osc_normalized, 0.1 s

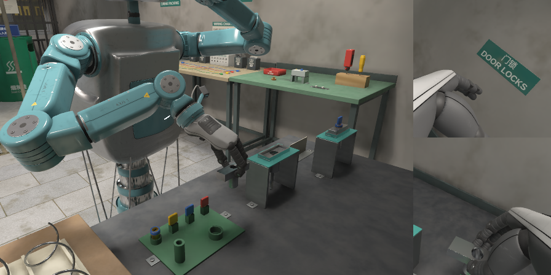R 544 -179 960, 17 31 -94, 96 -27 8, 20, tips 14 29 124, 24 62 125, 7 64 125. L 505 -39 1358, 56 -83 -7, -83 -55 -8, 96, tips 15 12 123, 21 -106 124, 4 -106 125. Camera 824 -695 1269, -52 77 -37, 83 56 -1

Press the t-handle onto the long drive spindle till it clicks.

[0.017, 0.124, 0.065, -0.001, -0.001, -0.012, 0.90, 0.000, 0.000, 0.000, 0.000, 0.000, 0.000, 0.000, 0.000, 0.000, 0.000, 0.000, 0.000, 0.000, 0.000, 0.000, -1.00, 0.000, 0.000, 0.000, 0.000, 0.000, 0.000, 0.000, 0.000, 0.000]
